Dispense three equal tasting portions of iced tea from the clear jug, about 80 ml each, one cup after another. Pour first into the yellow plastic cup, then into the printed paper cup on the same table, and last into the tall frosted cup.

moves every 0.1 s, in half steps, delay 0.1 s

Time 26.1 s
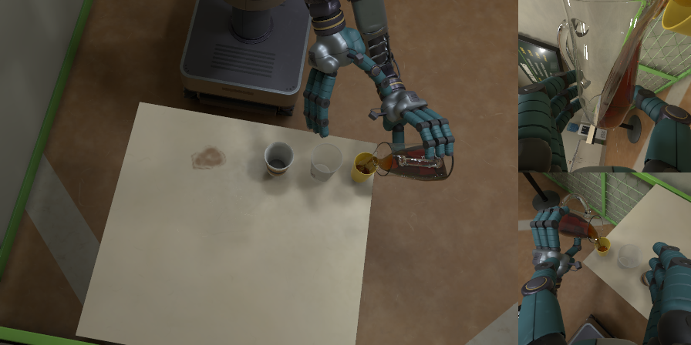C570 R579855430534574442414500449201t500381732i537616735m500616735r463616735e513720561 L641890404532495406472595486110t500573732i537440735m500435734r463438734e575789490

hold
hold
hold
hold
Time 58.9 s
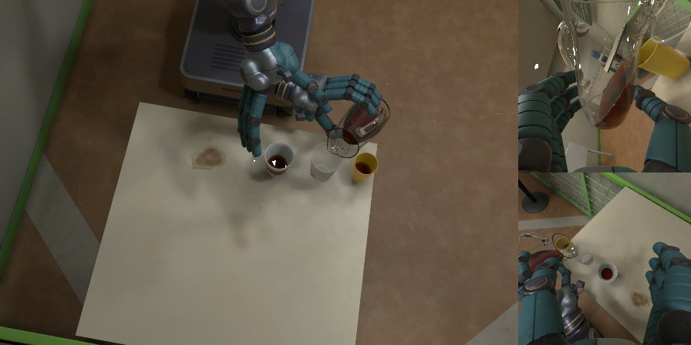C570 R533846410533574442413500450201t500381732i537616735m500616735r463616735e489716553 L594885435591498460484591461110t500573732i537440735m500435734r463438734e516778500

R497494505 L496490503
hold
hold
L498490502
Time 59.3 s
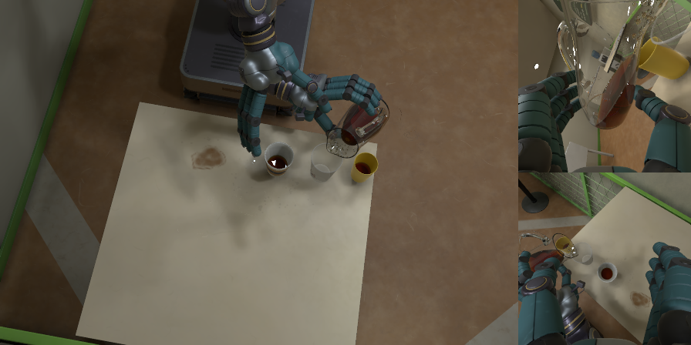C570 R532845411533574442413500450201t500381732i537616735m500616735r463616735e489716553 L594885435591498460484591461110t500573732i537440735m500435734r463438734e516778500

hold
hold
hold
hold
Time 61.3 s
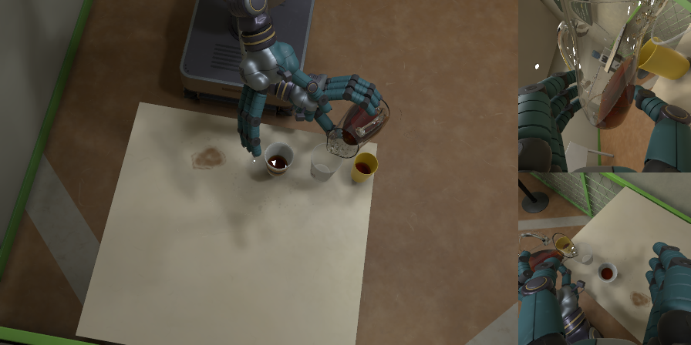C570 R532845411533574442413500450201t500381732i537616735m500616735r463616735e489716553 L594885434591498460485591461110t500573732i537440735m500435734r463438734e504781505

L497490505e453518522
L497484505500500500500e474510513
L497482505504500497500e487506506
L497476505505500495500e485502509
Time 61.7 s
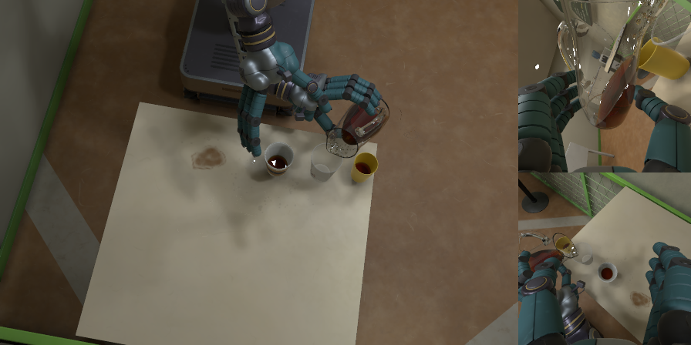C570 R532845411533574442413500450201t500381732i537616735m500616735r463616735e489716553 L594884435591498460486591462110t500573732i537440735m500435734r463438734e497782508

L494474503507500495500e482502511
L494472503507500495500e489498508
L494472503505500495500e498498502
L496476503503500495500
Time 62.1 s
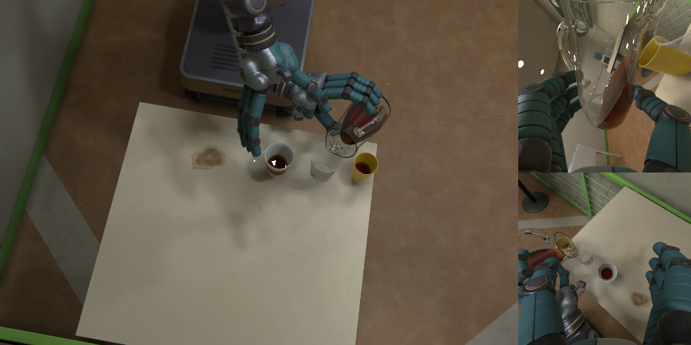C570 R532845411533574442413500450201t500381732i537616735m500616735r463616735e489716553 L593881435591497459489594467110t500573732i537440735m500435734r463438734e495781510

L496478503503500495500
L498482502503500495500
L496484503501500496500
L498486502502500498500
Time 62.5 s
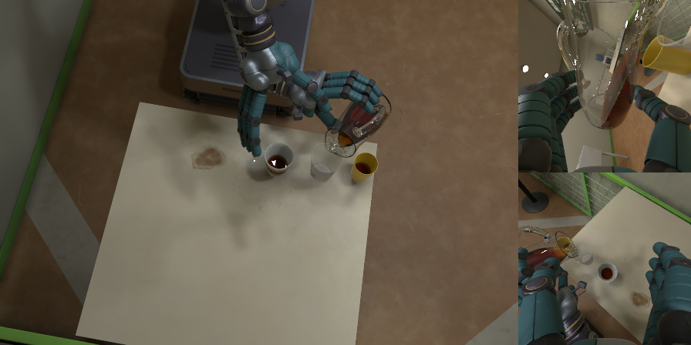C570 R532845411533574442413500450201t500381732i537616735m500616735r463616735e489716553 L593878435591495459492595471110t500573732i537440735m500435734r463438734e494780511

L498486502502500498500
L498484502
L498486502500500498500
L498486502500500498500
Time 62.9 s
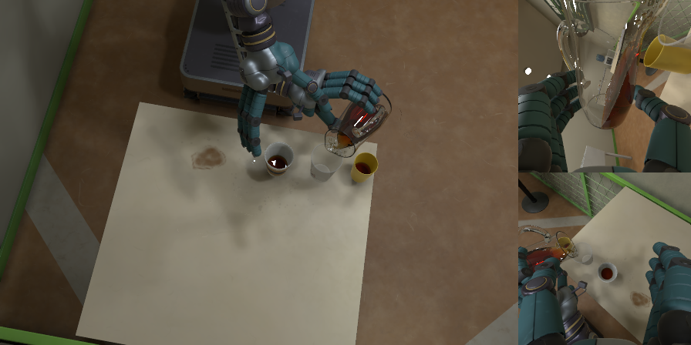C570 R532845411533574442413500450201t500381732i537616735m500616735r463616735e489716553 L593877435591494459494596473110t500573732i537440735m500435734r463438734e494779511

L498488502500500498500
L498488502500500498500
hold
hold
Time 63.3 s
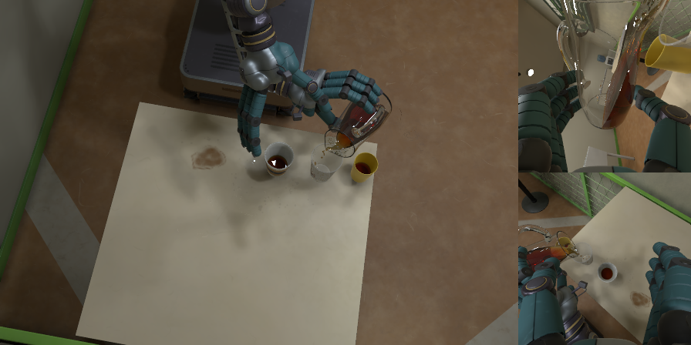C570 R532845411533574442413500450201t500381732i537616735m500616735r463616735e489716553 L593876435591493459495596474110t500573732i537440735m500435734r463438734e494779511

hold
hold
hold
L501492504
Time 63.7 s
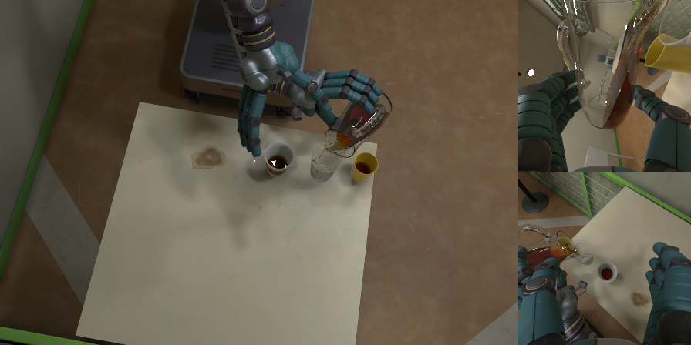C570 R532845411533574442413500450201t500381732i537616735m500616735r463616735e489716553 L593876435591493459495596474110t500573732i537440735m500435734r463438734e494779511

hold
hold
hold
hold
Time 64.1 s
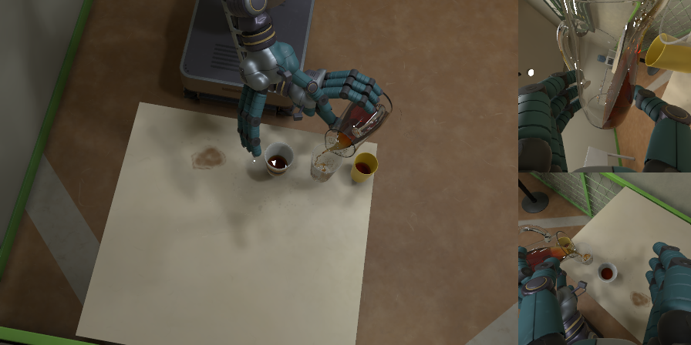C570 R532845411533574442413500450201t500381732i537616735m500616735r463616735e489716553 L593876435591493459495596474110t500573732i537440735m500435734r463438734e494779511

hold
hold
hold
hold
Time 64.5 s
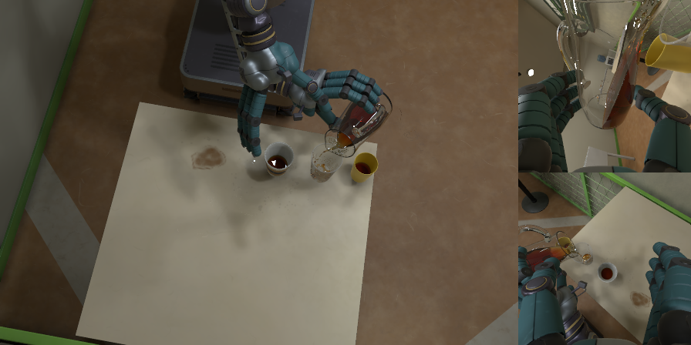C570 R532845411533574442413500450201t500381732i537616735m500616735r463616735e489716553 L593876435591493459495596474110t500573732i537440735m500435734r463438734e494779511

hold
hold
hold
hold
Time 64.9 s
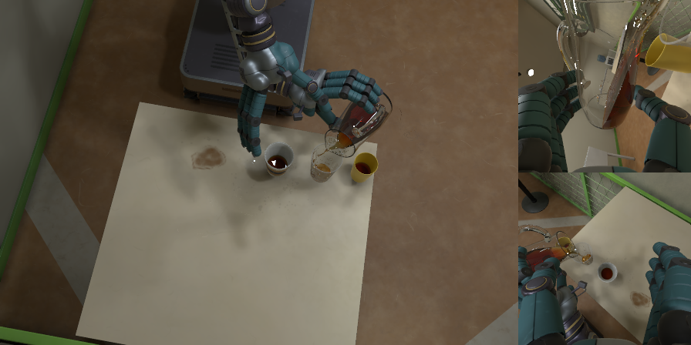C570 R532845411533574442413500450201t500381732i537616735m500616735r463616735e489716553 L593876435591493459495596474110t500573732i537440735m500435734r463438734e494779511

hold
hold
hold
hold
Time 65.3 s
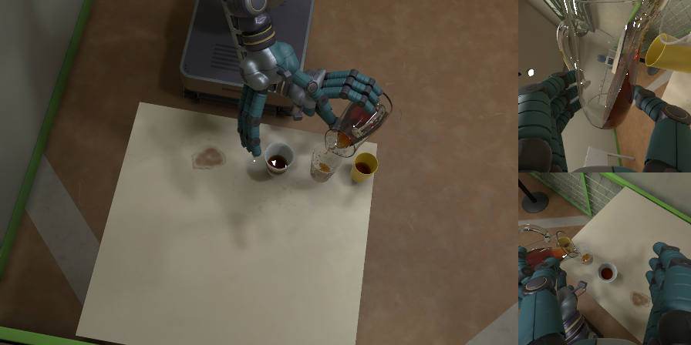C570 R532845411533574442413500450201t500381732i537616735m500616735r463616735e489716553 L593876435591493459495596474110t500573732i537440735m500435734r463438734e494779511

hold
hold
hold
hold
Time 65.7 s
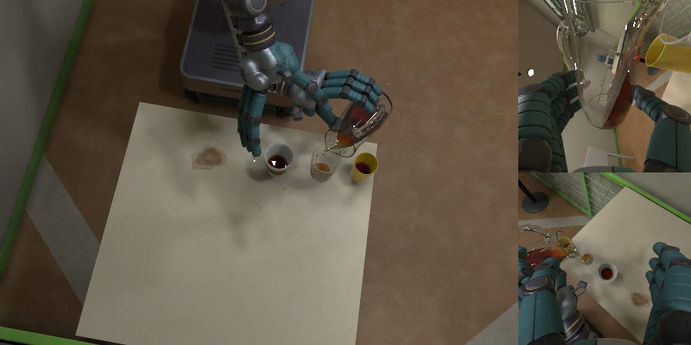C570 R532845411533574442413500450201t500381732i537616735m500616735r463616735e489716553 L593876435591493459495596474110t500573732i537440735m500435734r463438734e494779511

hold
hold
hold
hold
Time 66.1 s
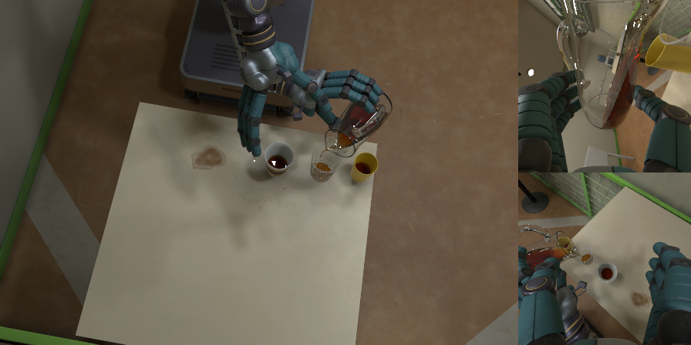C570 R532845411533574442413500450201t500381732i537616735m500616735r463616735e489716553 L593876435591493459495596474110t500573732i537440735m500435734r463438734e494779511

hold
hold
hold
hold
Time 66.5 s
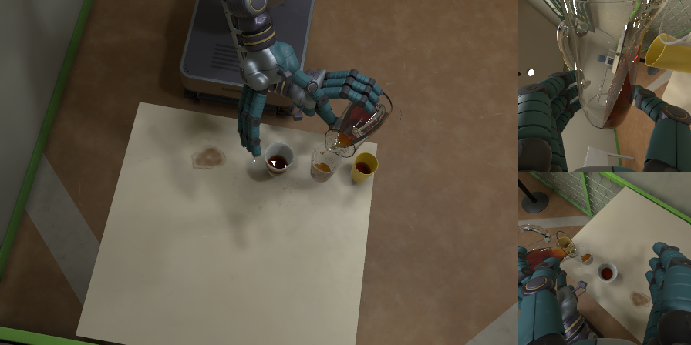C570 R532845411533574442413500450201t500381732i537616735m500616735r463616735e489716553 L593876435591493459495596474110t500573732i537440735m500435734r463438734e494779511

hold
hold
hold
hold
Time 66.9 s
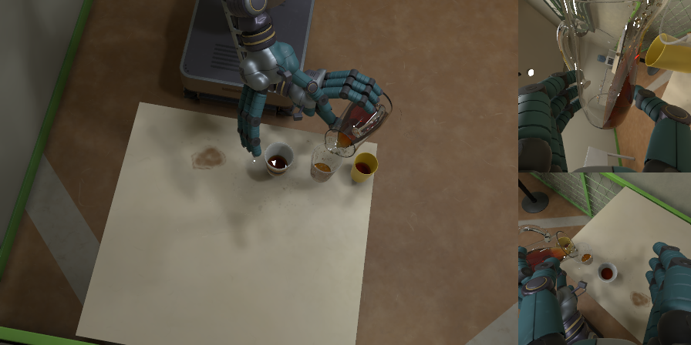C570 R532845411533574442413500450201t500381732i537616735m500616735r463616735e489716553 L593876435591493459495596474110t500573732i537440735m500435734r463438734e494779511

hold
hold
hold
hold
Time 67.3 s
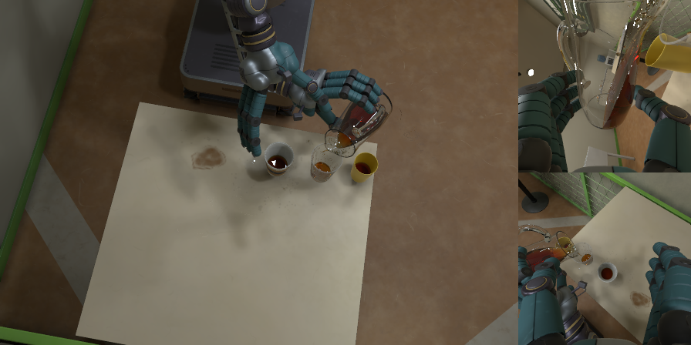C570 R532845411533574442413500450201t500381732i537616735m500616735r463616735e489716553 L593876435591493459495596474110t500573732i537440735m500435734r463438734e494779511

hold
hold
hold
hold
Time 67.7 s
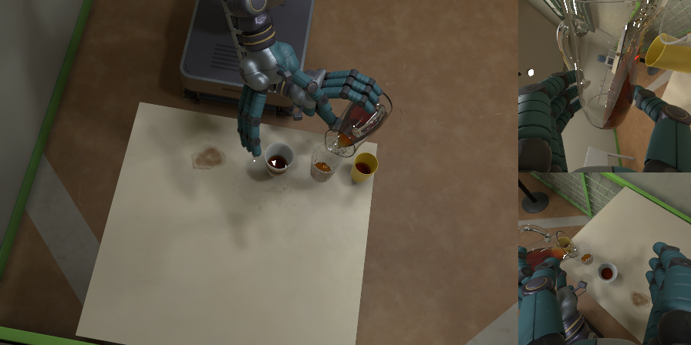C570 R532845411533574442413500450201t500381732i537616735m500616735r463616735e489716553 L593876435591493459495596474110t500573732i537440735m500435734r463438734e494779511

hold
hold
hold
hold
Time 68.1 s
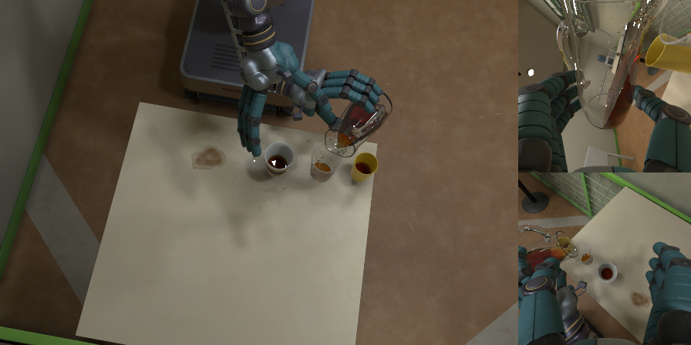C570 R532845411533574442413500450201t500381732i537616735m500616735r463616735e489716553 L593876435591493459495596474110t500573732i537440735m500435734r463438734e494779511

hold
hold
hold
hold
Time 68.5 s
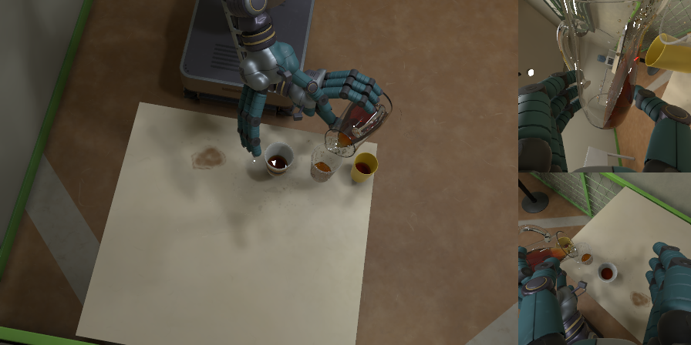C570 R532845411533574442413500450201t500381732i537616735m500616735r463616735e489716553 L593876435591493459495596474110t500573732i537440735m500435734r463438734e494779511

hold
hold
hold
hold
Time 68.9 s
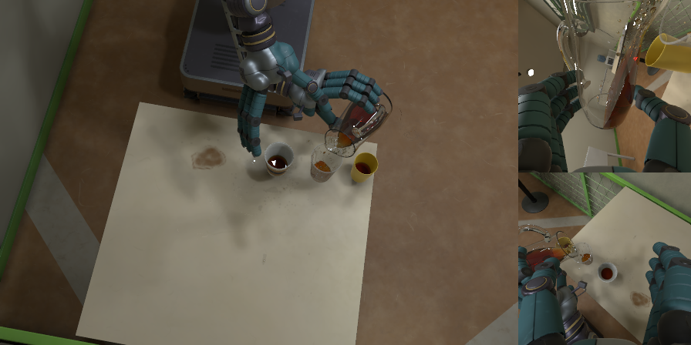C570 R532845411533574442413500450201t500381732i537616735m500616735r463616735e489716553 L593876435591493459495596474110t500573732i537440735m500435734r463438734e494779511

hold
hold
hold
hold
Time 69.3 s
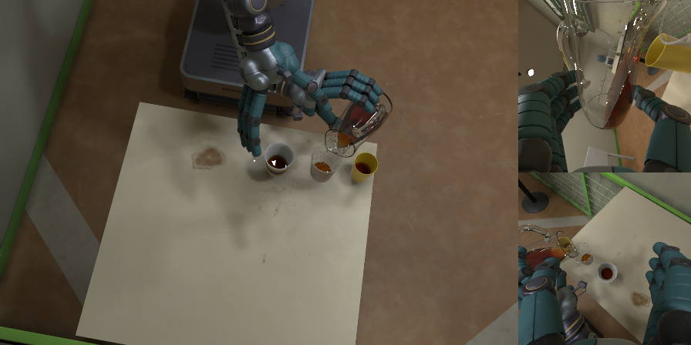C570 R532845411533574442413500450201t500381732i537616735m500616735r463616735e489716553 L593876435591493459495596474110t500573732i537440735m500435734r463438734e494779511

hold
hold
hold
hold
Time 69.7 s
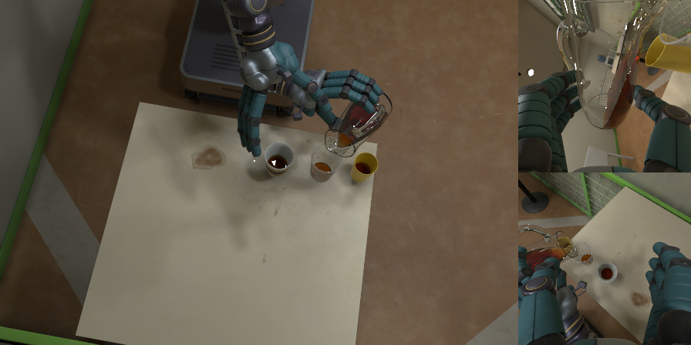C570 R532845411533574442413500450201t500381732i537616735m500616735r463616735e489716553 L593876435591493459495596474110t500573732i537440735m500435734r463438734e494779511

hold
hold
hold
hold
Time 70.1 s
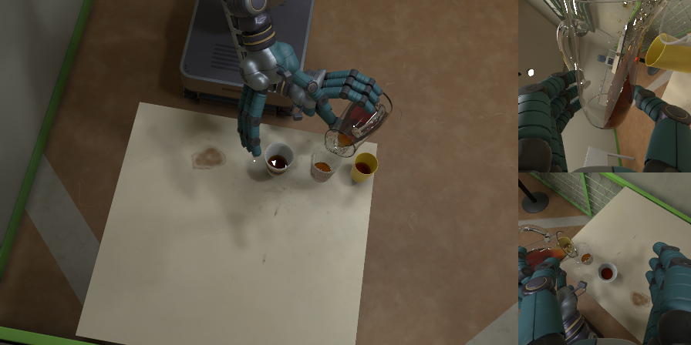C570 R532845411533574442413500450201t500381732i537616735m500616735r463616735e489716553 L593876435591493459495596474110t500573732i537440735m500435734r463438734e494779511

hold
hold
hold
hold
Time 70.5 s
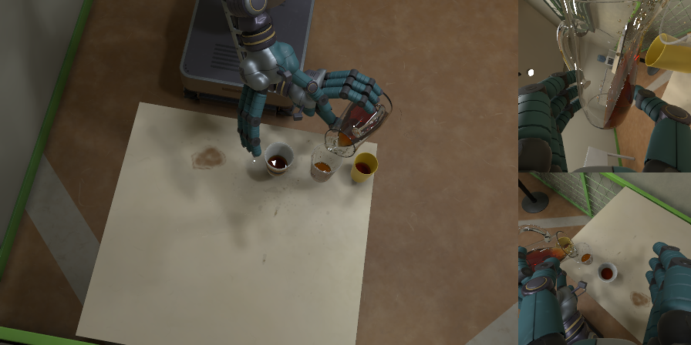C570 R532845411533574442413500450201t500381732i537616735m500616735r463616735e489716553 L593876435591493459495596474110t500573732i537440735m500435734r463438734e494779511

hold
hold
hold
hold
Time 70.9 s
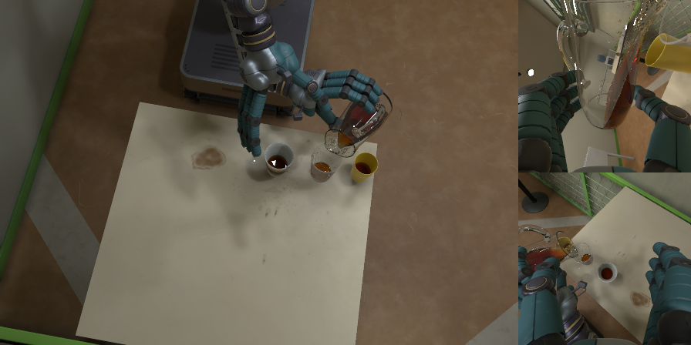C570 R532845411533574442413500450201t500381732i537616735m500616735r463616735e489716553 L593876435591493459495596474110t500573732i537440735m500435734r463438734e494779511

hold
hold
hold
hold
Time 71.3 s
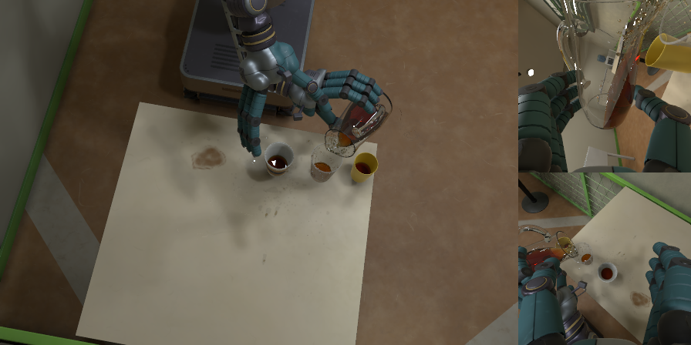C570 R532845411533574442413500450201t500381732i537616735m500616735r463616735e489716553 L593876435591493459495596474110t500573732i537440735m500435734r463438734e494779511

hold
hold
hold
hold
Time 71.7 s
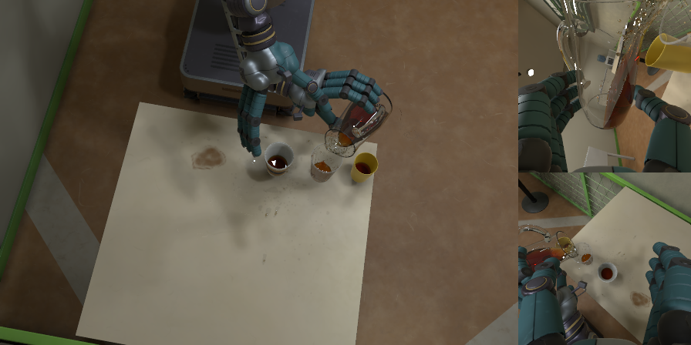C570 R532845411533574442413500450201t500381732i537616735m500616735r463616735e489716553 L593876435591493459495596474110t500573732i537440735m500435734r463438734e494779511

hold
hold
hold
hold
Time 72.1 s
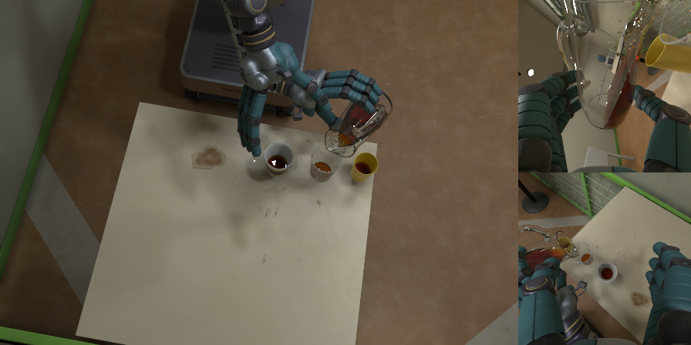C570 R532845411533574442413500450201t500381732i537616735m500616735r463616735e489716553 L593876435591493459495596474110t500573732i537440735m500435734r463438734e494779511

L498490502500500500500
L498488502
L498486502502500500500
hold
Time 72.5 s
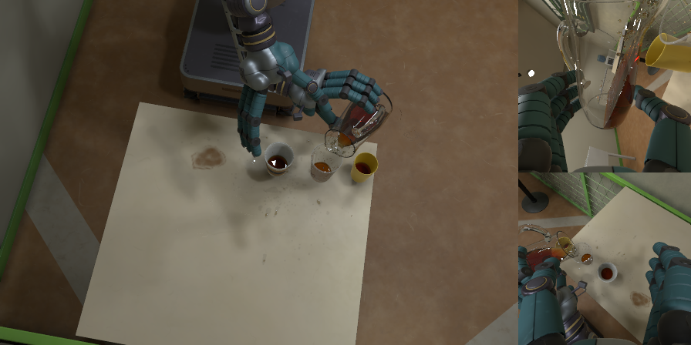C570 R532845411533574442413500450201t500381732i537616735m500616735r463616735e489716553 L593876435591494459496597475110t500573732i537440735m500435734r463438734e494778511

hold
L498490502
hold
hold
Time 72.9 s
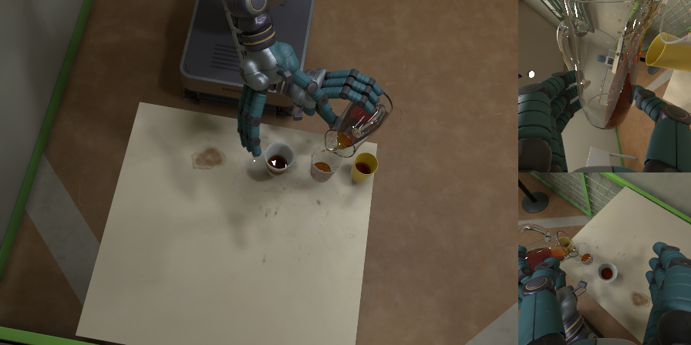C570 R532845411533574442413500450201t500381732i537616735m500616735r463616735e489716553 L593875435591494459496597476110t500573732i537440735m500435734r463438734e494778511

hold
L498492502
hold
hold
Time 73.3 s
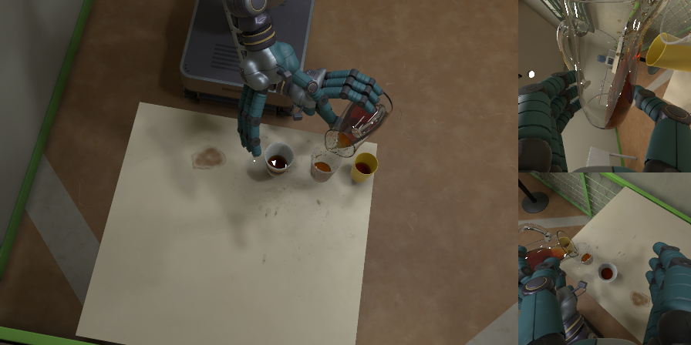C570 R532845411533574442413500450201t500381732i537616735m500616735r463616735e489716553 L593875435591494459496597476110t500573732i537440735m500435734r463438734e494778511

hold
hold
hold
hold
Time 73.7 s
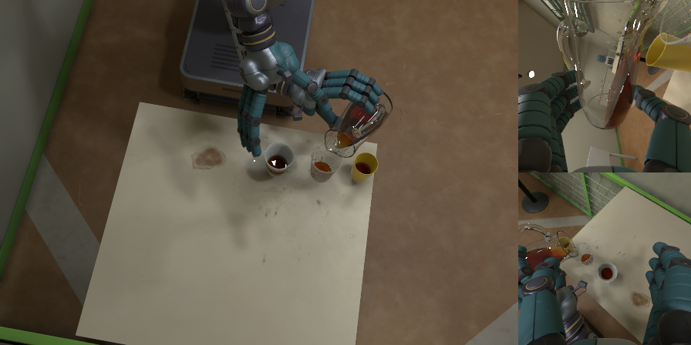C570 R532845411533574442413500450201t500381732i537616735m500616735r463616735e489716553 L593875435591494459496597476110t500573732i537440735m500435734r463438734e494778511

hold
hold
hold
hold
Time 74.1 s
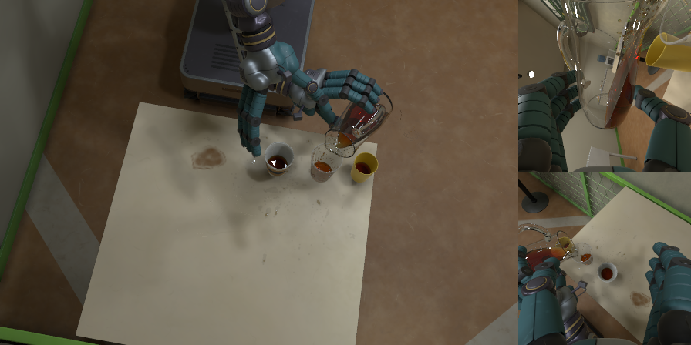C570 R532845411533574442413500450201t500381732i537616735m500616735r463616735e489716553 L593875435591494459496597476110t500573732i537440735m500435734r463438734e494778511

hold
hold
hold
hold
